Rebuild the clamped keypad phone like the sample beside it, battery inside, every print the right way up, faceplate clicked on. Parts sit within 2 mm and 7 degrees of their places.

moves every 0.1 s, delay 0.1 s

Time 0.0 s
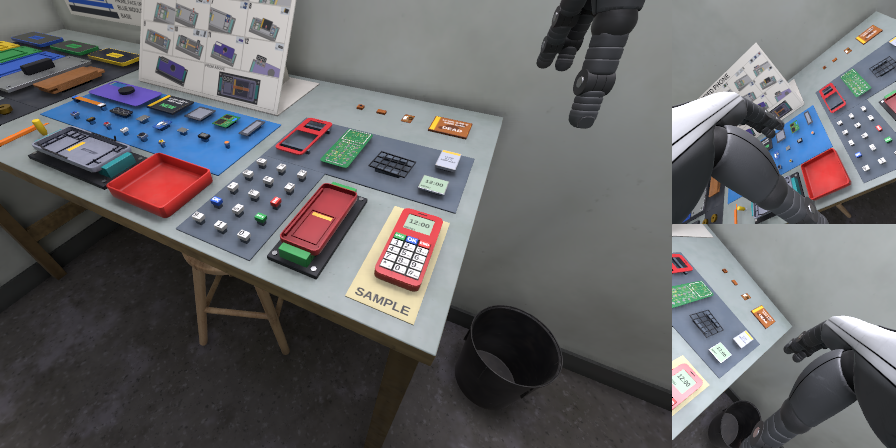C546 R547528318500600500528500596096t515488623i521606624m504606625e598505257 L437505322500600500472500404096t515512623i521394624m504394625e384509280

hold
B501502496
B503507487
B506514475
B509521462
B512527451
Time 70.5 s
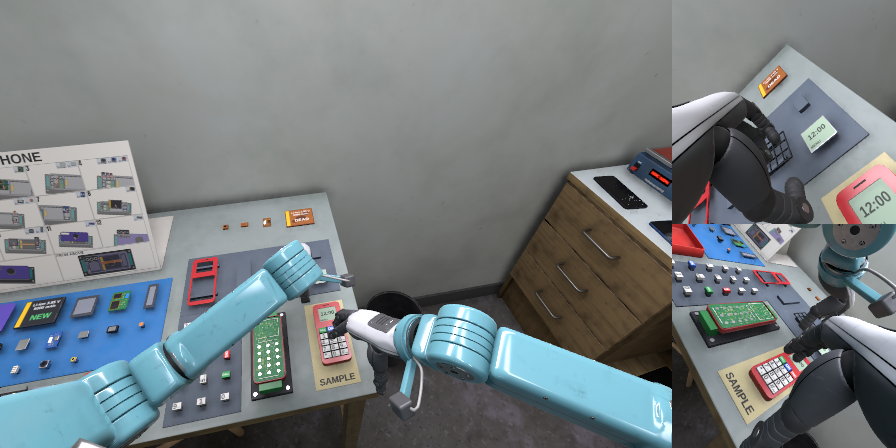C545 R507639305483598493437494577096t515488623i521606624m504606625e595590256 L480647347499600504519504402028t516483607i516423607m506456574e430610276

L477502466501500500500e469501475
L477505466501500500500
L478508467
L481511471501500501500
L484512477501500501500
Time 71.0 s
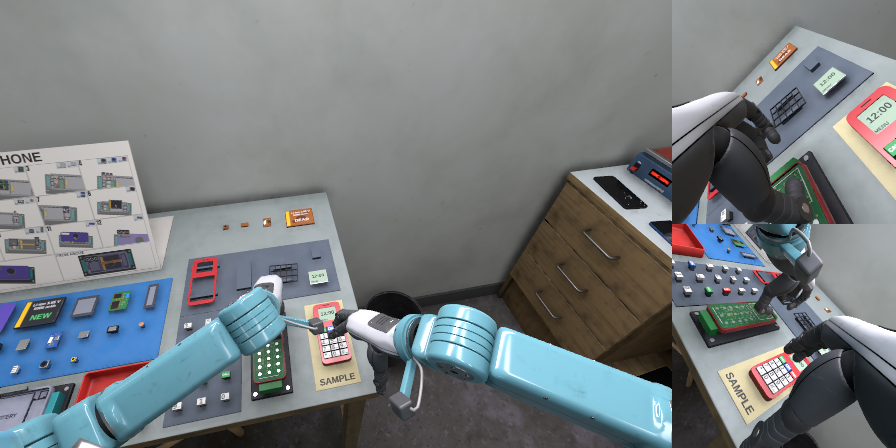C545 R508637307483598493437494577096t515488623i521606624m504606625e597588258 L469648332499600506519506402028t516483607i516423607m506456574e416609263

L490510486501500500500
L495508494501500500500
L499506498
L500505500
L501503501
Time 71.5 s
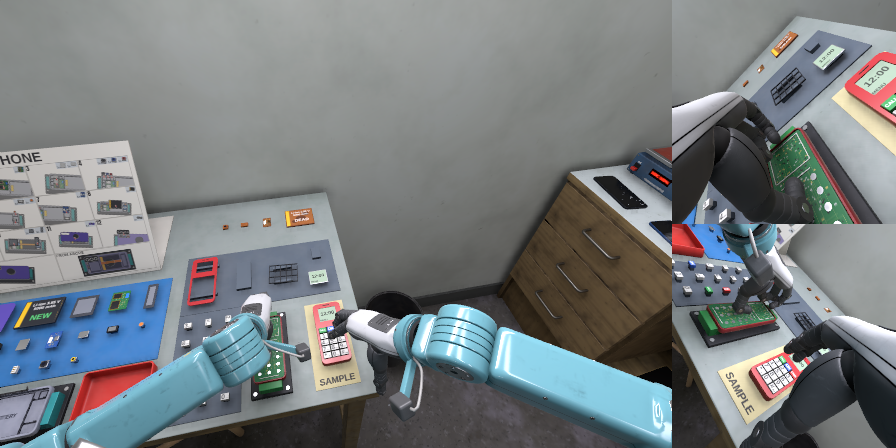C545 R507639305483598493437494577096t515488623i521606624m504606625e595590256 L464654324499600508519508402028t516483607i516423607m506456574e409610254

L500502502
L500502502
L500502503
hold
L500502502
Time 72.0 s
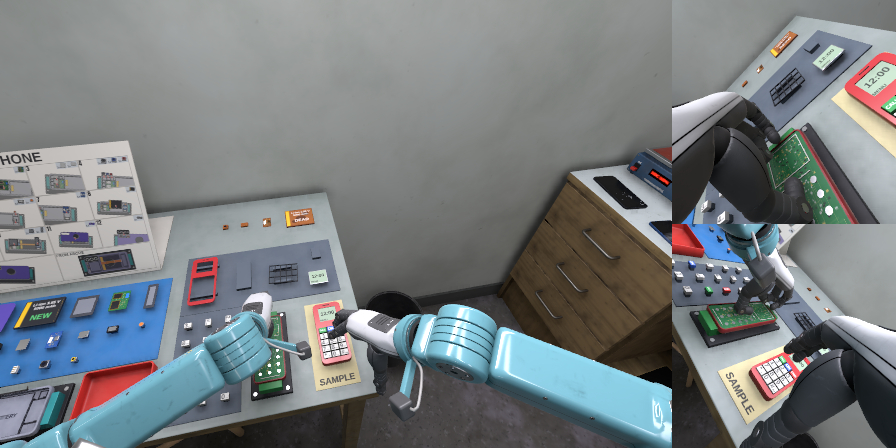C545 R508637307483598493437494577096t515488623i521606624m504606625e597588258 L466653327499600508519508402028t516483607i516423607m506456574e411608257

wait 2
L500500501
L500498500
L500494500t501500500
L500491500
L500493500
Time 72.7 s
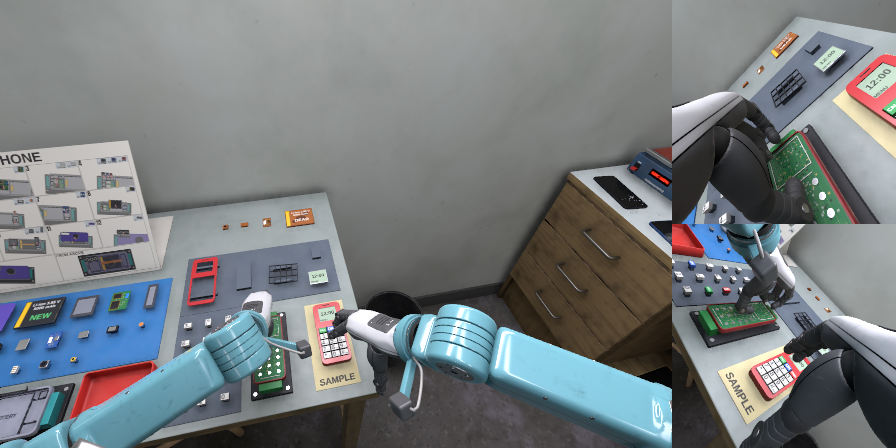C545 R507639305483598493437494577096t515488623i521606624m504606625e595590256 L464653325499600508519508402028t516483607i516423607m506456574e409610255

hold
hold
hold
L504497505t500497500e503500508
L509495512499500500500t500496499i500503499m500500499
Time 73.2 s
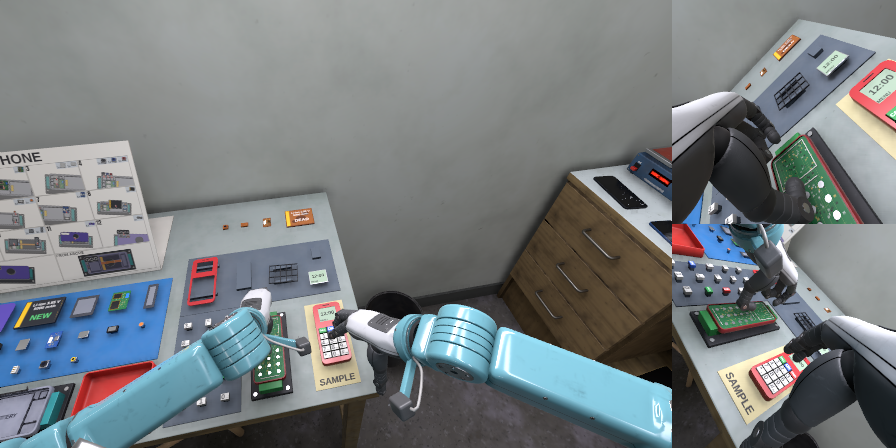C545 R507639305483598493437494577096t515488623i521606624m504606625e595590256 L465651326499600508519508402028t517483607i516423607m506456574e409610256

L515495523t500497499i500502500m500501500
L521496531498500500500t500499500i500501500m500501500
L526498537t500498500i500502500m500500499
L528500539499500499500t500501500i500501500m500499500
L529502540499500499500t500499500i500503500m500500499
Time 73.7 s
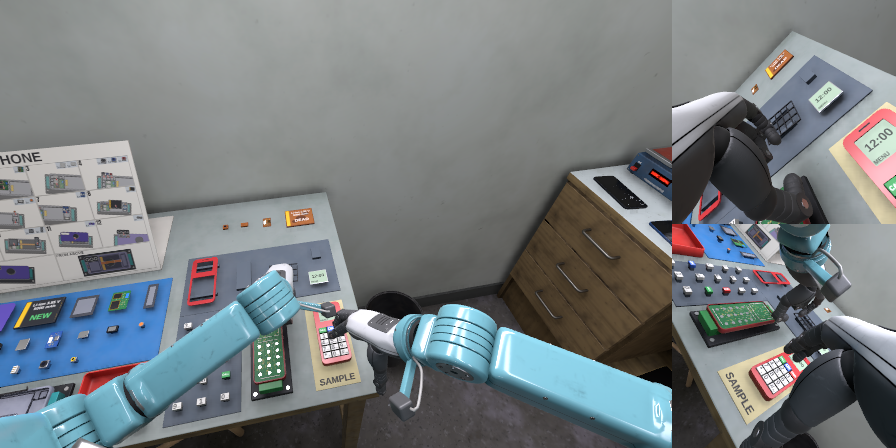C545 R507639305483598493437494577096t515488623i521606624m504606625e595590256 L475650340499600505519505402023t516479606i516426607m506457574e420611267

L528503540499500499500t500501500i500501500m500500501e534492532
L524505534499500500500t500499500i500501500e529490528
L518506527499500500500t500500501i500499500
L511506517499500499500t500500501
L506505509499500499500t500501500
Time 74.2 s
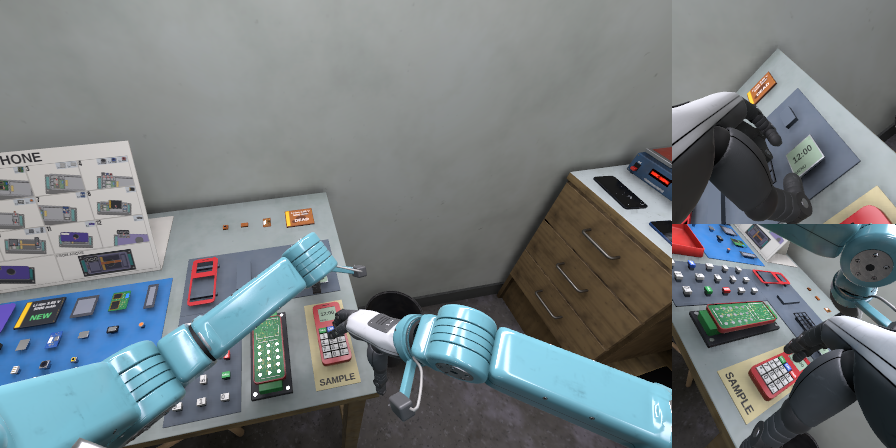C545 R508637307483598493437494577096t515488623i521606624m504606625e597588258 L488651359499600502519502402022t516479607i517427607m506457574e438606283

Lt500500499
hold
hold
L499501500
hold
L500502500
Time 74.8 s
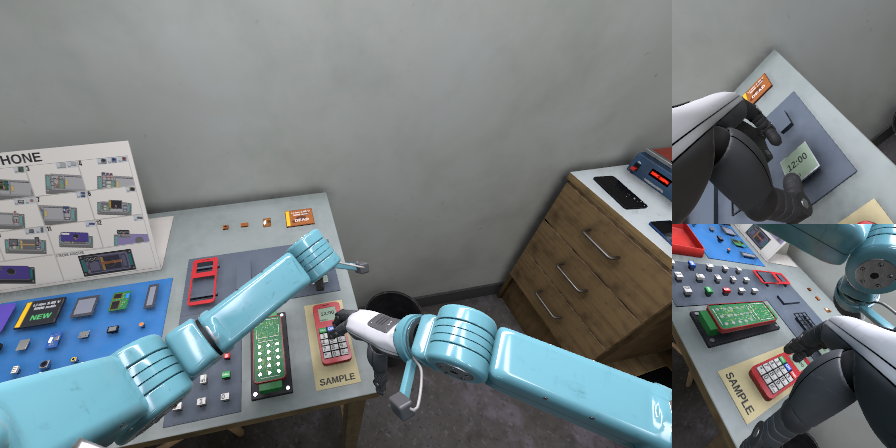C545 R508637307483598493437494577096t515488623i521606624m504606625e597588258 L489652361500600502519502402023t516479606i517426607m506457574e440605285

L500505501
L500507501
L499507502
L500507501
L500508501
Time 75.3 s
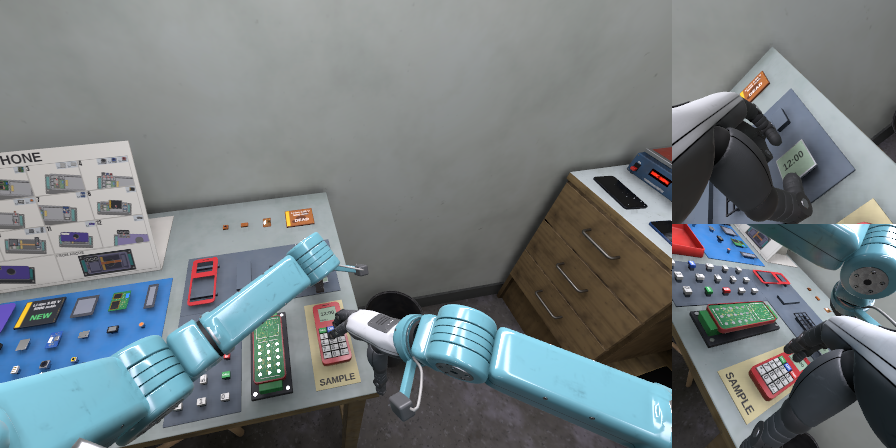C545 R508637307483598493437494577096t515488623i521606624m504606625e597588258 L489654361500600501519501402023t516479606i517426607m506457574e441606285

L500508500
L500506501
L500504500
hold
hold
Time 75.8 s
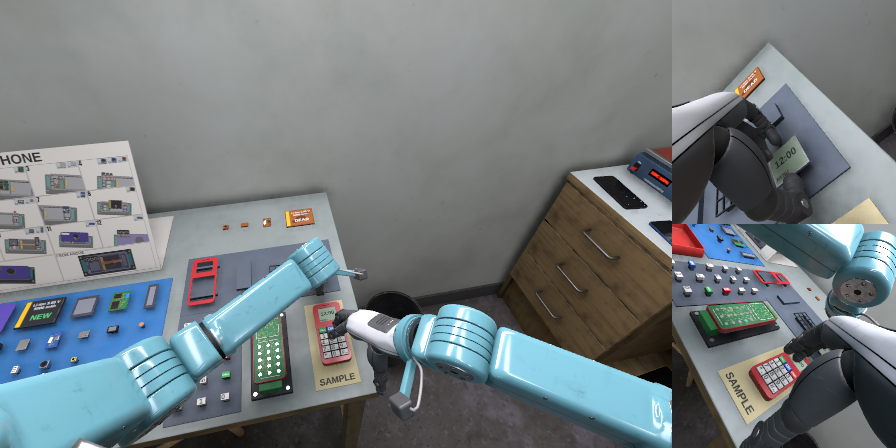C545 R508637307483598493437494577096t515488623i521606624m504606625e597588258 L489658362500600502519502402023t516479606i517426607m506457574e442606285

hold
Lt501495500i501504500
hold
Li500504500
Lt500501500i499500500
Li500502500m500500499
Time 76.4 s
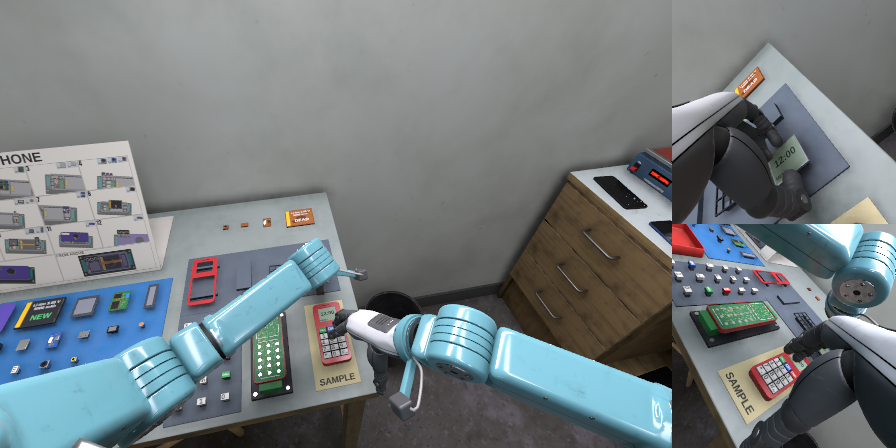C545 R508637307483598493437494577096t515488623i521606624m504606625e597588258 L489658362500600502519502402018t517476606i517429607m506457574e442606284

Lt500498499i501504499m500500497
Lt500498499i501503499
Lt500496499i500504499m500500497
L500498500t500495499i500505499m500500497
L499495500m500500497
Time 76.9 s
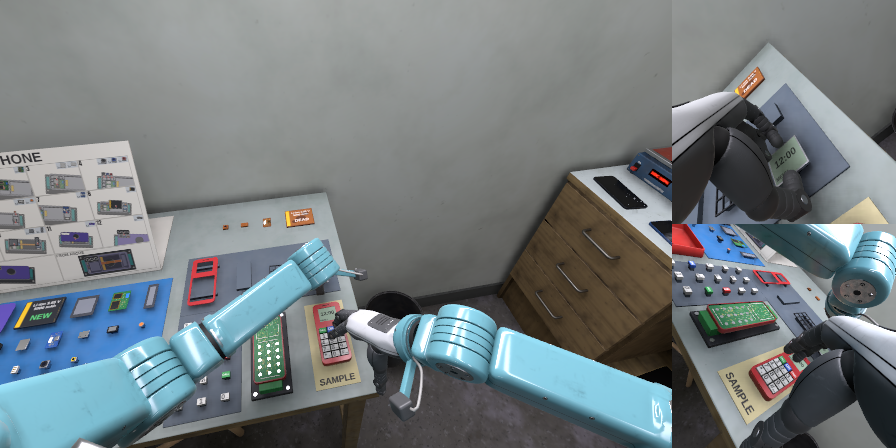C545 R508637307483598493437494577096t515488623i521606624m504606625e597588258 L489658362500600502519502402018t517477606i517430607m506456571e442606284

L497488497t500494498i501506498m500500497
L494480491i501507498m500500497
L487477482501500500500
L480479471m500500497
L474484464501500501500e465507477
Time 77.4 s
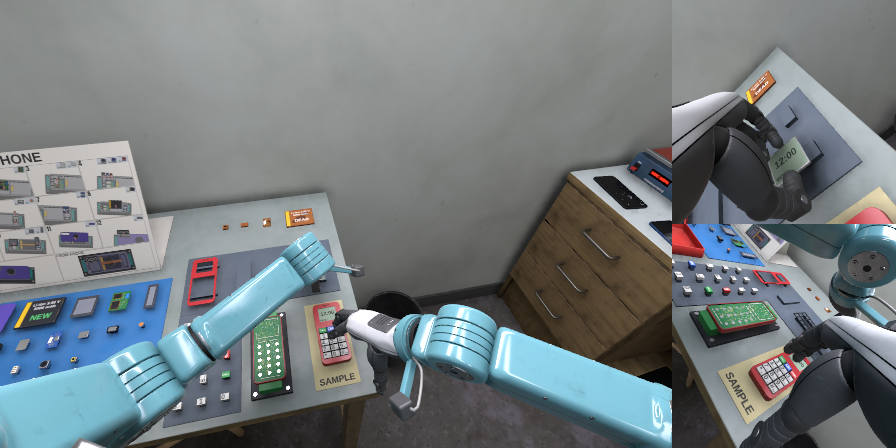C545 R508637307483598493437494577096t515488623i521606624m504606625e597588258 L485649356500600503519503402018t517477607i517430608m506456566e434608280

L471491460e463505473
L471498459m500499498e463503469
L471503458500499500500e464500467
L474507463501500500500
L479510470501500500500
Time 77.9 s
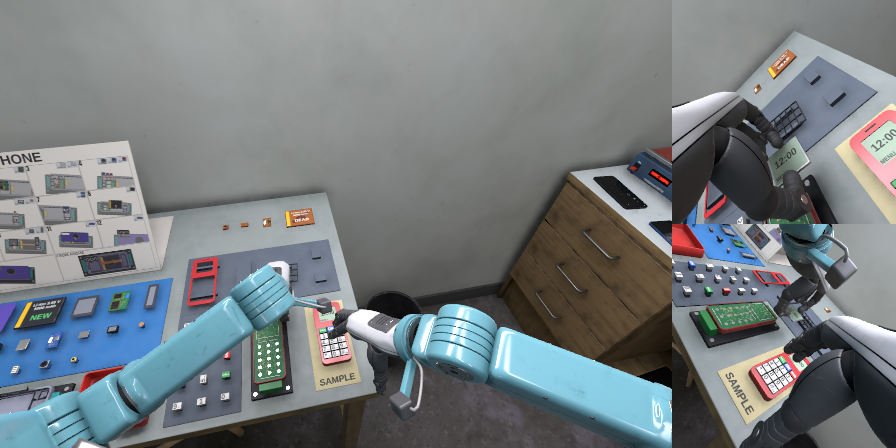C545 R508637307483598493437494577096t515488623i521606624m504606625e597588258 L470646335500600504519504402019t517477607i517430608m506455563e415609264

L486510480
L492509490
L497506497
hold
hold
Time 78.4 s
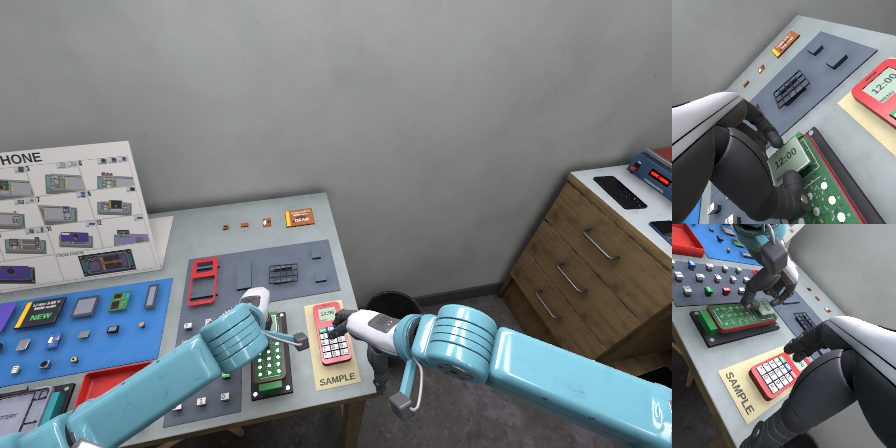C545 R508637307483598493437494577096t515488623i521606624m504606625e597588258 L465650328500600505519505402019t517477607i517430608m506455563e410608258

hold
L501503500502501500500
L501505499503502500500
L500505499
L500504500
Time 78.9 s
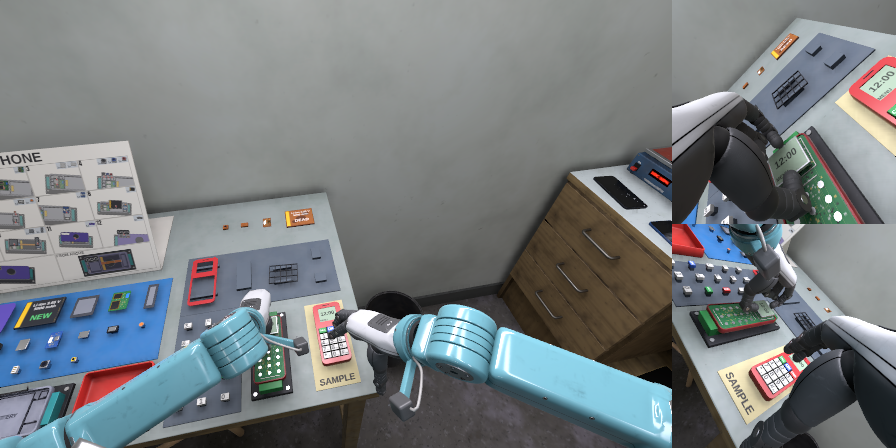C545 R508637307483598493437494577096t515488623i521606624m504606625e597588258 L465652328500600508517507402019t517477607i517430608m506455563e409608257

L500503500
L501502499
L501501499498500498500
L500501500497500496500
hold
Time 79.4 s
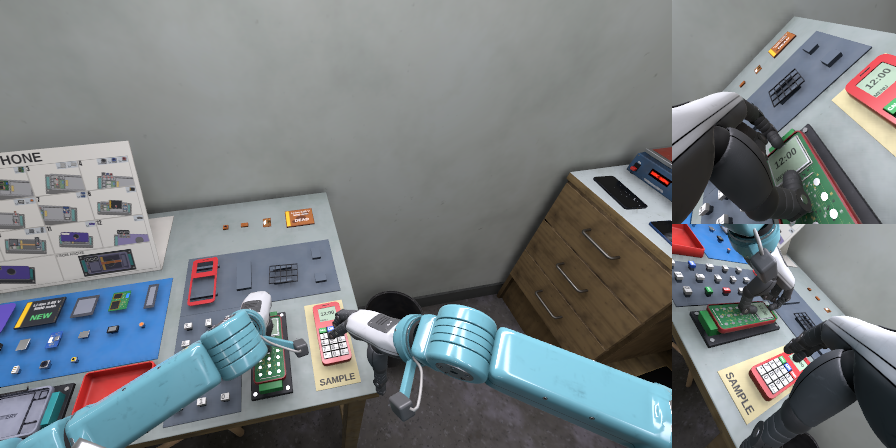C545 R508637307483598493437494577096t515488623i521606624m504606625e597588258 L466653328502600505517505402019t517477607i517430608m506455563e409608257

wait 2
Lt500497499i500504498
Lt500500499i500501500
Lt500501500i500499500
Lt500502500i500498500
Lt500503500i500497500
